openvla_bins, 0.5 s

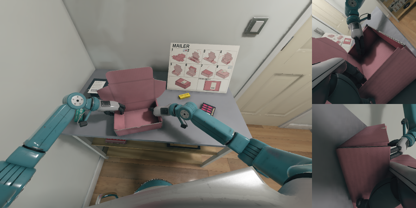R 8 38 683, -18 -7 98, -98 4 -18, 4, tips 12 37 122, 20 55 123, 5 58 123. L -214 53 633, 5 43 90, -95 31 -10, 23, tips 15 -28 124, 21 -65 124, 4 -66 125. Base. Camera 581, 0 -62 -78

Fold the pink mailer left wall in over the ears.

128 128 128 128 128 128 0 128 128 128 128 128 128 128 128 128 127 132 131 133 105 145 7 128 123 127 128 131 128 128 130 128 128 128 128
